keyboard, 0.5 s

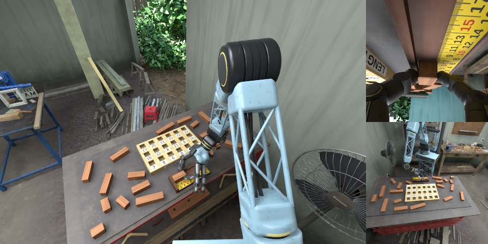R 6 763 479, -60 71 -37, 52 0 -85, 29, tips 0 -26 176, 30 125 157, 0 26 178, -30 124 157. Base. Camera 822, 0 65 76, 100 0 0

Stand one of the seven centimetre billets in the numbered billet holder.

> d1 r12 w1 x19 thumb 0 27 -14 index 0 -14 11 middle 0 -42 -23 ring 0 -13 11
